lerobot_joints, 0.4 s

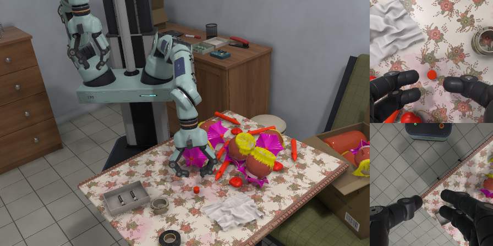R joints -38 55 -11 28 -62 139 -114, 624 57 1132, 0 0 -100, 0 100 0, 28, tips 0 -26 176, 15 25 178, -15 25 178. L joints 13 66 4 31 -47 78 68, 846 423 792, 22 6 -97, 14 -99 -3, 34, tips 0 29 158, 15 -28 160, -15 -28 160. Torso joints 393. Camera 1801 545 1562, -86 -13 -50, -10 99 -8
{"right_j1.pos": -38.4, "right_j2.pos": 54.5, "right_j3.pos": -11.1, "right_j4.pos": 27.9, "right_j5.pos": -61.5, "right_j6.pos": 138.8, "right_j7.pos": -114.0, "right_grip.pos": 19, "right_thumb_x.pos": 0.0, "right_thumb_y.pos": -26.2, "right_thumb_z.pos": 176.4, "right_index_x.pos": 15.2, "right_index_y.pos": 24.8, "right_index_z.pos": 177.9, "right_middle_x.pos": -15.2, "right_middle_y.pos": 24.8, "right_middle_z.pos": 177.9, "left_j1.pos": 12.5, "left_j2.pos": 66.2, "left_j3.pos": 3.6, "left_j4.pos": 30.9, "left_j5.pos": -47.3, "left_j6.pos": 78.4, "left_j7.pos": 68.5, "left_grip.pos": 23, "left_thumb_x.pos": 0.0, "left_thumb_y.pos": 29.3, "left_thumb_z.pos": 158.5, "left_index_x.pos": 15.2, "left_index_y.pos": -27.7, "left_index_z.pos": 159.9, "left_middle_x.pos": -15.2, "left_middle_y.pos": -27.7, "left_middle_z.pos": 159.9, "t1.pos": 392.9}

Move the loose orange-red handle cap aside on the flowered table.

{"right_j1.pos": -38.4, "right_j2.pos": 54.6, "right_j3.pos": -11.2, "right_j4.pos": 27.8, "right_j5.pos": -61.6, "right_j6.pos": 139.0, "right_j7.pos": -114.2, "right_grip.pos": 19, "right_thumb_x.pos": 0.0, "right_thumb_y.pos": -26.1, "right_thumb_z.pos": 176.5, "right_index_x.pos": 15.2, "right_index_y.pos": 25.1, "right_index_z.pos": 177.8, "right_middle_x.pos": -15.2, "right_middle_y.pos": 25.1, "right_middle_z.pos": 177.8, "left_j1.pos": 12.8, "left_j2.pos": 66.3, "left_j3.pos": 3.7, "left_j4.pos": 31.7, "left_j5.pos": -47.1, "left_j6.pos": 77.2, "left_j7.pos": 69.1, "left_grip.pos": 23, "left_thumb_x.pos": 0.0, "left_thumb_y.pos": 29.5, "left_thumb_z.pos": 158.5, "left_index_x.pos": 15.2, "left_index_y.pos": -28.2, "left_index_z.pos": 159.9, "left_middle_x.pos": -15.2, "left_middle_y.pos": -28.2, "left_middle_z.pos": 159.9, "t1.pos": 392.8}
